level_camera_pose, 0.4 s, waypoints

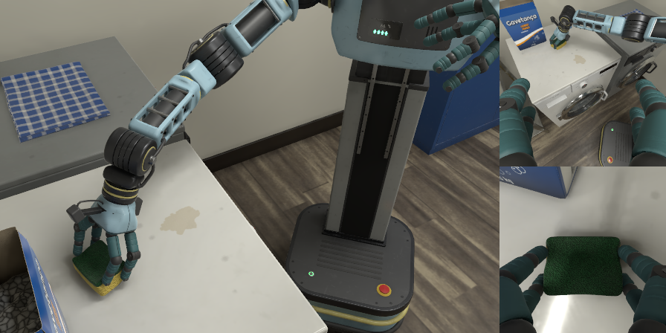R -269 693 530, -32 88 -35, -73 0 68, 76, tips 19 -46 131, 19 46 131, -19 48 131, -19 -48 131. L 282 337 648, -81 58 6, 6 -2 100, 112, tips 19 66 131, 19 -66 131, -19 -66 131, -19 66 131. Camera 1579, 0 66 75, 100 0 0
R433673382468588465427500568076t500500500i500500500m500500500r500500500 L571584412419558506506498600112t500500500i500500500m500500500r500500500

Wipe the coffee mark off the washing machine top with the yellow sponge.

R432674382467587464427500568061t500502500i500496500m500496500r500504501
